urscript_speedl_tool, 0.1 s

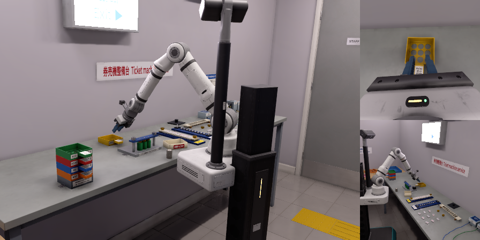R -346 485 1797, -56 73 39, 57 0 82, 28. Base. Camera 576, 1 22 97, 100 -4 0

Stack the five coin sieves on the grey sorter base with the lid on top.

speedl(in_tool([0.010, 0.120, 0.074, -0.21, 0.05, 0.20]), a=5)
rq_move(190)
set_base([0.000, 0.000, 0.00])
